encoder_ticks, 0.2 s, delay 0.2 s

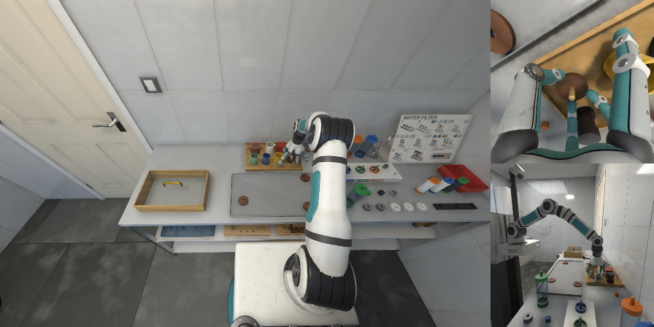R joints 10 55 74 0 51 -20, 701 -115 40, 0 0 -100, 99 17 0, 50, tips 0 -33 146, 92 -30 144, 19 27 146, -20 27 146, -90 -29 144. Torso joints 699. Base. Camera 20 185 820, 64 -1 -77, -1 -100 0
2165,2671,2894,2048,2627,1819,50,0,-33,146,92,-30,144,19,27,146,-20,27,146,-90,-29,144,699,0,0,2048

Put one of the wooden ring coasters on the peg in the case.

2166,2688,2888,2048,2615,1819,36,0,-26,144,91,-30,145,16,22,144,-16,22,144,-90,-29,144,699,0,0,2048
